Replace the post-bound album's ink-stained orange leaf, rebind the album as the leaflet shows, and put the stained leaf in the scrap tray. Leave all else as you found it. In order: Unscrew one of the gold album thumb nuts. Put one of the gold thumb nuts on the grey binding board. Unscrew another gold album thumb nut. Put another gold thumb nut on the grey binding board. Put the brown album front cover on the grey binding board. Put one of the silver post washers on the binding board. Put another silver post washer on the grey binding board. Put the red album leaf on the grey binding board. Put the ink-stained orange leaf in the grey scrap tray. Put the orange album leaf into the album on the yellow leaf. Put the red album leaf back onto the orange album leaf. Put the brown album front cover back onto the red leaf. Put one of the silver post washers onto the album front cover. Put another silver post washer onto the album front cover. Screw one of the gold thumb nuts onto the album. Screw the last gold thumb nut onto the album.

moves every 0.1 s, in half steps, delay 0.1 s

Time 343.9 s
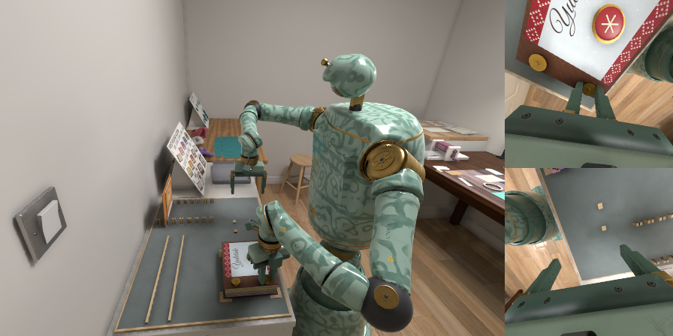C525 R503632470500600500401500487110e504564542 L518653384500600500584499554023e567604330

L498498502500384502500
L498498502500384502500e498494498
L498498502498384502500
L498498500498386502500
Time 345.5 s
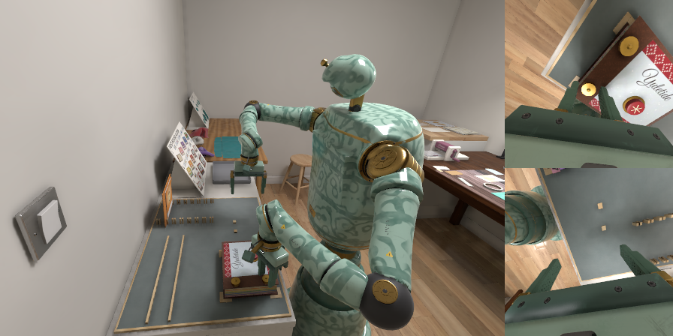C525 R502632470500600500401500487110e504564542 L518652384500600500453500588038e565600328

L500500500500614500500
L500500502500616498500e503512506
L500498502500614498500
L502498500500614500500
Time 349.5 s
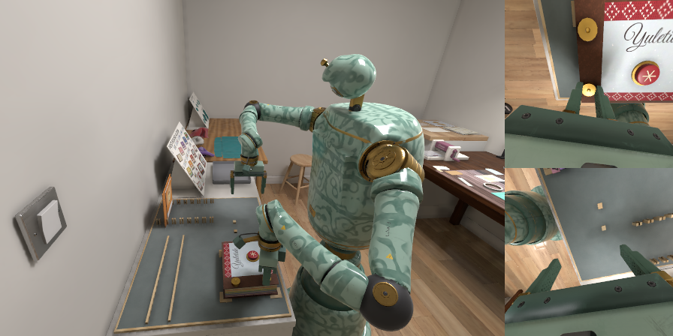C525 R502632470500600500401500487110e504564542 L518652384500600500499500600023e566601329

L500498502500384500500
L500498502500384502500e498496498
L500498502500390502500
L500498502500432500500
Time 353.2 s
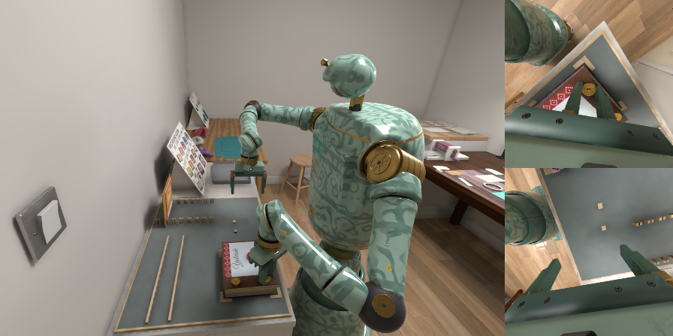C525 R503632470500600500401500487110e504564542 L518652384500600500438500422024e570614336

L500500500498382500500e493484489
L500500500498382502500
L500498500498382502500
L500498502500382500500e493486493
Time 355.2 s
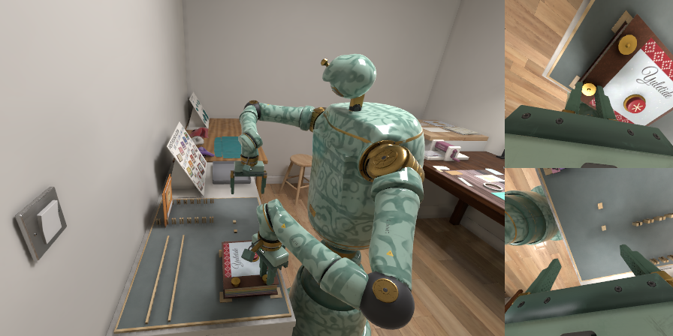C525 R502632470500600500401500487110e504564542 L518652384500600500437500578024e565599328

L500498500498432502500
L500498500500476500500
hold
hold
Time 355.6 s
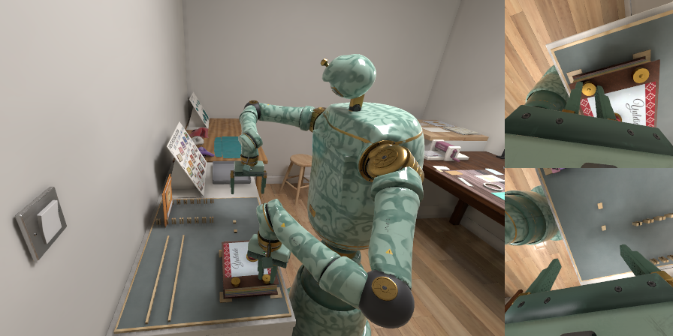C525 R502632470500600500401500487110e504564542 L518652384500600500407500536024e564598328

L500498500500550500514
L500498500500600500510
L500500502500616500500e507514505
L502500502500618498500
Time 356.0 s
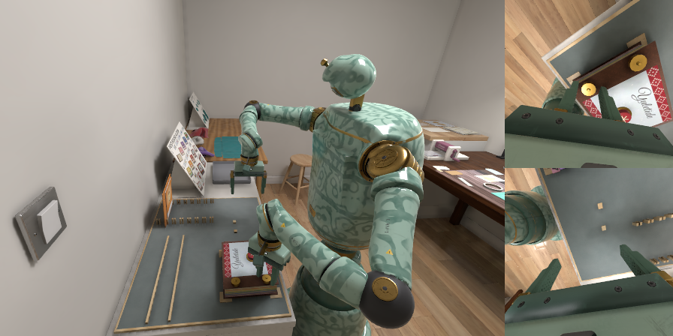C525 R502632470500600500401500487110e504564542 L518652384500600500426500567036e564598328

L502500500500618498500
L500500500500618500500
L500500500500618500500e506514503
L502500500500618498500
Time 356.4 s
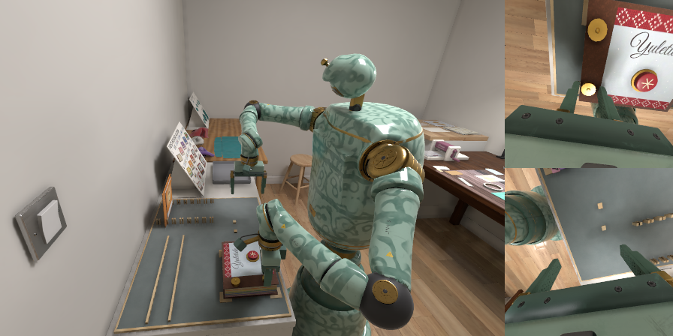C525 R502632470500600500401500487110e504564542 L518652384500600500507500600034e565601329

L502500500500616498500
L500498500500616500500e505514505
L502500500500618500500
L502500500500618498500
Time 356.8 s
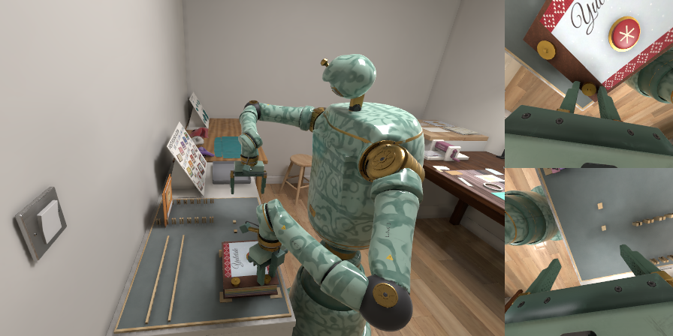C525 R502632470500600500401500487110e504564542 L518652384500600500582500557034e566603330

L500500500500618498500e505512507
L500500500500616500500
L500500500500616500500
L502500500500618500500e505516507
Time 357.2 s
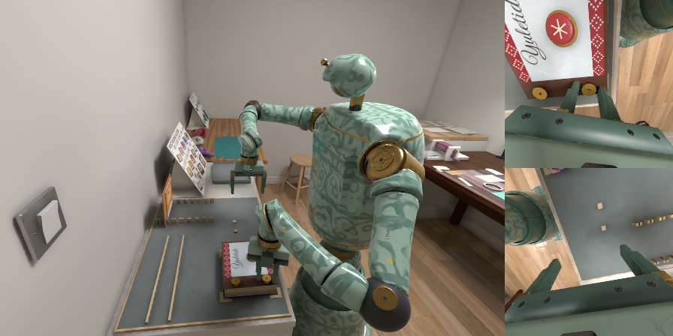C525 R502632470500600500401500487110e504564542 L518652384500600500596500471034e567606331

L500500500500618500500
L500500500500618500500e505518509
L500498502500616500500
L502500502500616498500e505516511
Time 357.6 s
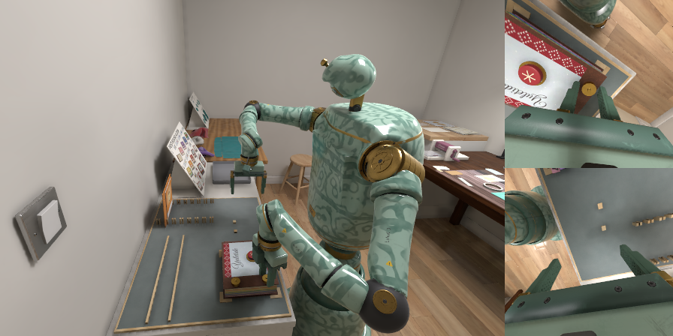C525 R502632470500600500401500487110e504564542 L518652384500600500537500407034e568609333

L502500500500618498500
L502500500500618500500e508520513
L500500500500616500500
L500500500500602498466
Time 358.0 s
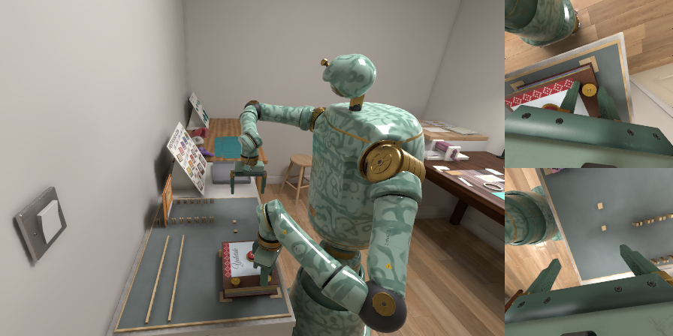C525 R502632470500600500401500487110e504564542 L518652384500600500451500413034e570613335

L500498500500518500500e502504504
L502498500500428500500
L502498500500390500500e495484489
L502498500500382502500
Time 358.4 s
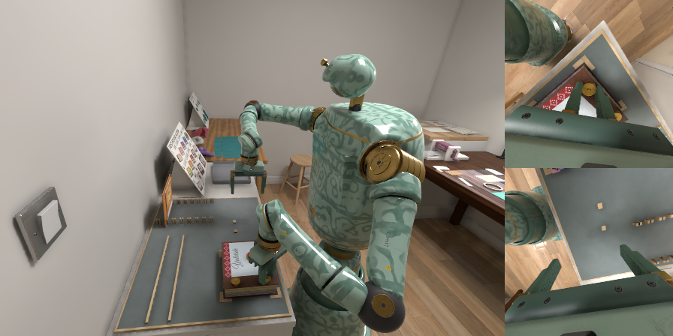C525 R502632470500600500401500487110e504564542 L518652384500600500438500422024e570614336

L502498500500382502500
L502498500500384500500e493484491
L502498502498384500500
L502498502498382500500
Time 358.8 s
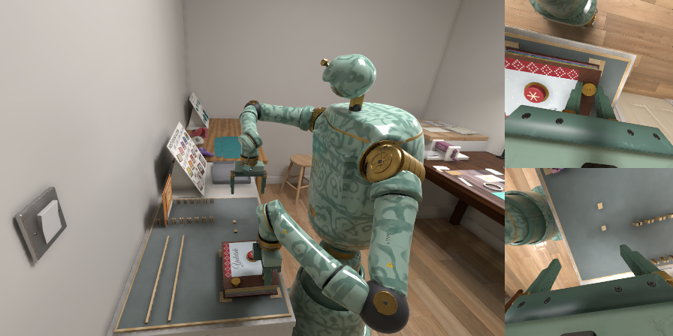C525 R502632470500600500401500487110e504564542 L518652384500600500522500402024e569610333

L500498502500382500500e495486493
L500498502500382500500
L500498502500382502500
L500498502500382502500e497490494
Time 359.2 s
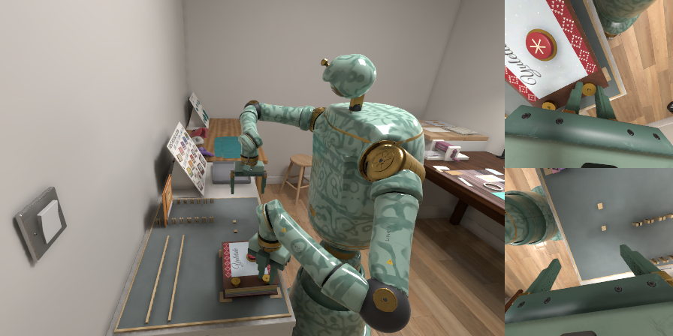C525 R503632470500600500401500487110e504564542 L518652384500600500590500456024e567606331

L500498500500384500500
L500498500500382500500
L500498500500382500500
L500498500500382502500e498492496
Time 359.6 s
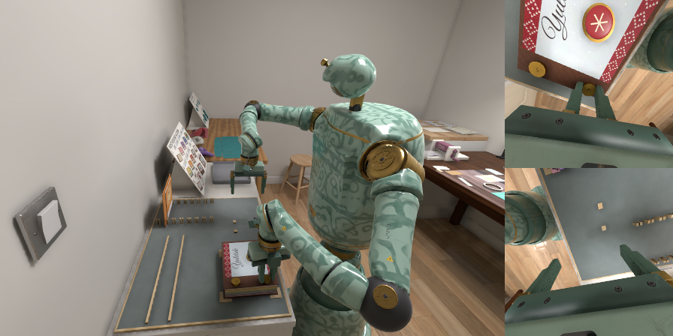C525 R502632470500600500401500487110e504564542 L518652384500600500590500543023e566604330

L500498500498382502500
L500498500498382500500
L500498500500384502500
L500498500500384502500e500494498
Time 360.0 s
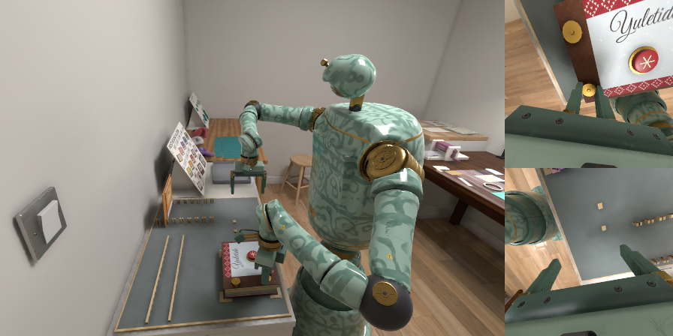C525 R502632470500600500401500487110e504564542 L518652384501600500522500598023e565601329

L500498500500382500500
L500498502498382500500
L500498502498382502500
L500498502500390502500
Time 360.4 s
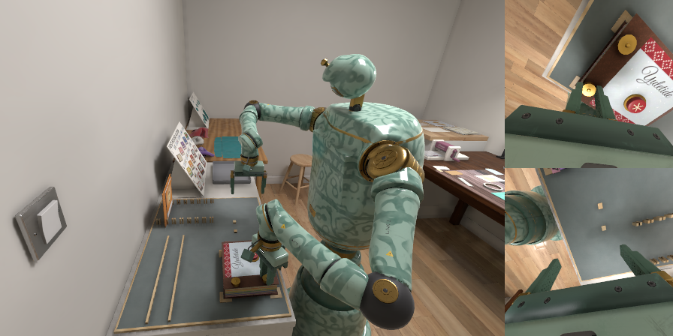C525 R502632470500600500401500487110e504564542 L518652384500600500438500578023e565599328

L500498502500434500500
L500498502500478500500
hold
hold
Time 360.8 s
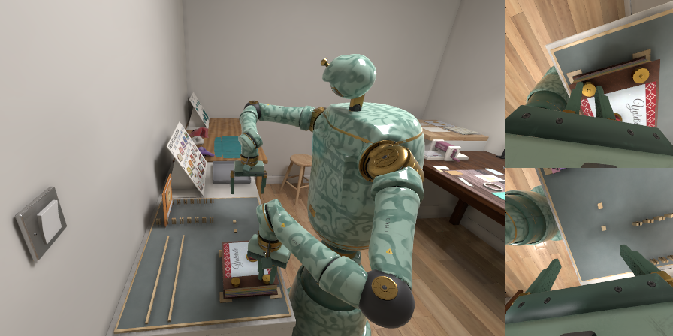C525 R502632470500600500401500487110e504564542 L518652384500600500407500537023e564597327

L500498502500550500515e504510504
L500498502500600500511
L502498500500616500500
L502500498500618500500
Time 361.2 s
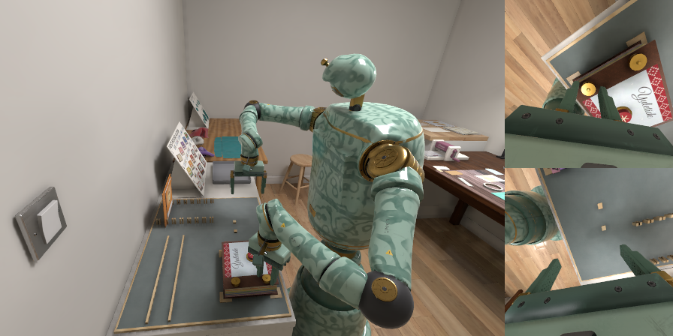C525 R502632470500600500401500487110e504564542 L518652384500600500426500568034e564599328

L500500500500618498500e504514504
L500500502500616498500
L502500500500618498500
L500498500500618500500
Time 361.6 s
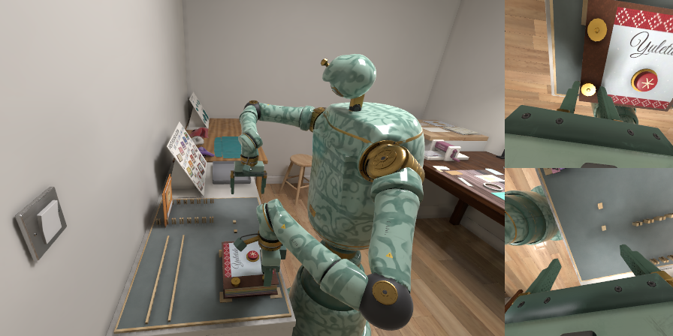C525 R502632470500600500401500487110e504564542 L518652384500600500507500600034e565601329

L500500500500616500500e505514505
L502500500500616500500
L502500500500618498500
L500498500500618498500e503514508
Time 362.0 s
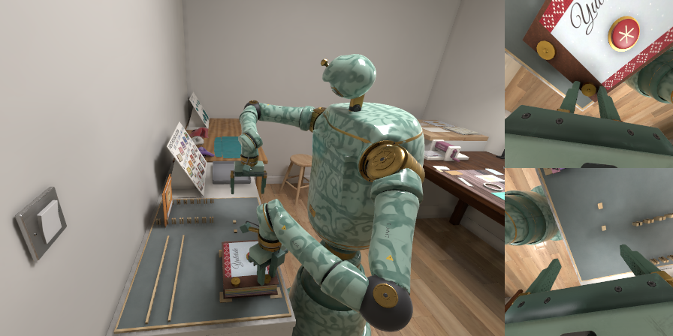C525 R502632470500600500401500487110e504564542 L518652384500600500582500557034e566603329

L500498500500616500500
L502500500500616500500
L500500500500616500500e505514507
L500500500500618500500
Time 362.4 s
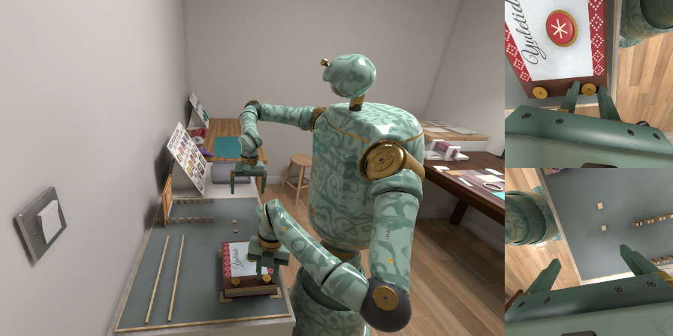C525 R502632470500600500401500487110e504564542 L518652384500600500596500471034e567606331

L500500500500618500500
L502500500500618500500e505518511
L502498500500616500500
L502500502500616498500
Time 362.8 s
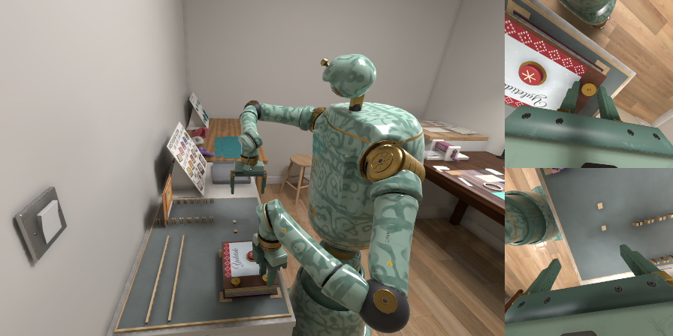C525 R502632470500600500401500487110e504564542 L518652384500600500537500407034e568609333

L500500502500618498500e506518513
L500500500500618500500
L502498500500616500500e508520513
L502498500500600500466
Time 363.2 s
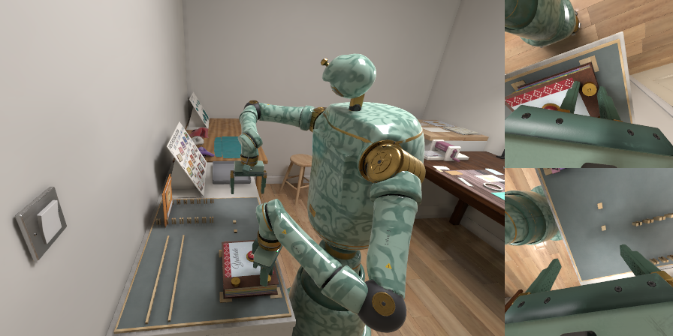C525 R502632470500600500401500487110e504564542 L518652384500600500450500413034e570613335

L500500500500518500500
L500500500500428500500e495488493
L500500502500388500500
L500500502500382500500e495484489
